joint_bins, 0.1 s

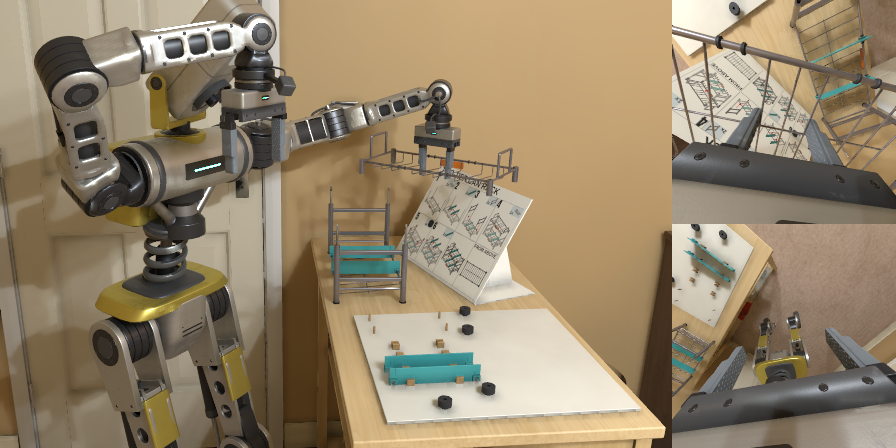R joints 146 31 -105 100 -41 98 -113, 326 -102 476, 0 0 -100, 0 -100 0, 110. L joints 81 92 -60 71 -97 110 -112, 306 642 306, 0 0 -100, -100 0 0, 62. Torso joints 459. Base. Camera 1093 -996 742, -53 79 -31, 83 56 1

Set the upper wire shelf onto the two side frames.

128 128 128 128 128 128 128 255 126 134 127 135 132 126 150 120 128 128 128 128
